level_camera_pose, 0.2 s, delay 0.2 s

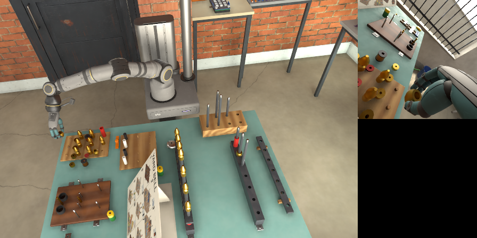R -610 952 824, 0 100 1, -14 1 -99, 21, tips 13 23 104, 19 56 105, 6 57 105. Base. Camera 1070, -4 73 68, 100 5 0
R347738456500600501486501401021t500500500i500500500m500500500 B500500500

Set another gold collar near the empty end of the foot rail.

R347737456500600501486501401006t500507498i500496499m500496499
